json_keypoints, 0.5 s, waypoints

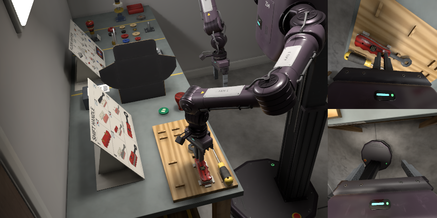R 254 -208 933, 0 17 -98, 17 -97 -17, 110. L 442 281 931, -1 3 -100, 50 -87 -3, 8. Base. Camera 553 1126 1851, 0 -79 -62, -99 8 -10
{"right": {"points": [253.7, -228.8, 1051.5, 242.4, -144.7, 944.6, 264.7, -270.8, 922.1]}, "left": {"points": [443.4, 278.0, 1051.2, 449.2, 269.4, 930.8, 435.3, 293.5, 931.7]}, "base": [0.0, 0.0, 0.000]}

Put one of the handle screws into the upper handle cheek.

{"right": {"points": [253.6, -229.0, 1051.5, 242.3, -144.8, 944.7, 264.6, -270.9, 922.1]}, "left": {"points": [443.6, 278.2, 1040.9, 447.7, 272.7, 920.7, 437.5, 290.4, 921.2]}}
